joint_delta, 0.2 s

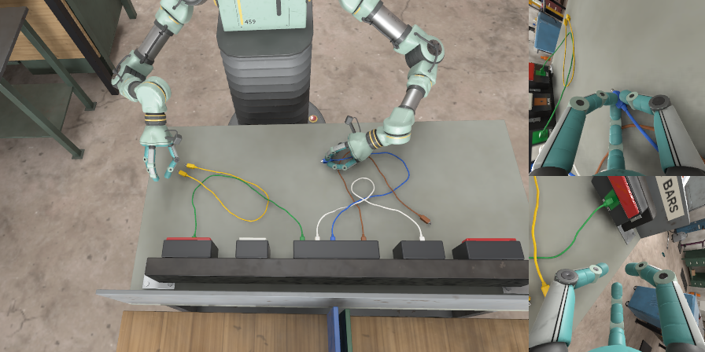R joints 41 45 -28 120 64 -106 135, 595 -309 995, 77 -4 -63, 27 -88 39, 29, tips 0 -23 147, 19 11 147, -20 11 147. L joints 41 56 -52 93 134 -70 8, 479 210 857, 9 -80 -59, -90 19 -40, 8, tips 0 13 145, 6 -4 143, -12 -9 146. Torso joints 364. Base. Camera 1067 91 1988, -42 -8 -90, -2 100 -7

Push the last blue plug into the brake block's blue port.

R500500500501500499501500t500500500i500500500m500501500 L511512503515497506521492t500494497i496502498m510508494
